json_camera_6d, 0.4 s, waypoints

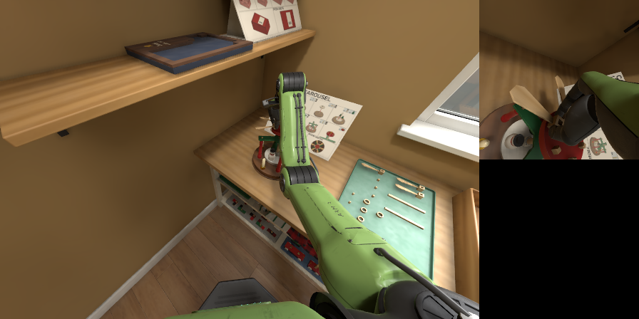R 151 -151 682, 20 69 70, -23 -66 72, 6, tips 15 32 124, 15 61 126, 7 44 68, -10 41 60. Base. Camera 642, 0 -68 -73
{"arm": {"position": [0.151, -0.151, 0.682], "rotation": [-0.953, 0.302, -0.030, -0.231, -0.658, 0.717], "gripper": 0.006, "thumb": [0.015, 0.032, 0.124], "index": [0.015, 0.061, 0.126], "middle": [0.007, 0.044, 0.068], "ring": [-0.010, 0.041, 0.060]}, "base": [0.000, 0.000, 0.000]}

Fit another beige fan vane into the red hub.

{"arm": {"position": [0.151, -0.151, 0.682], "rotation": [-0.953, 0.300, -0.029, -0.230, -0.659, 0.716], "gripper": 0.002, "thumb": [0.015, 0.033, 0.124], "index": [0.015, 0.060, 0.126], "middle": [0.006, 0.044, 0.068], "ring": [-0.010, 0.041, 0.061]}, "base": [-0.001, 0.000, 0.000]}
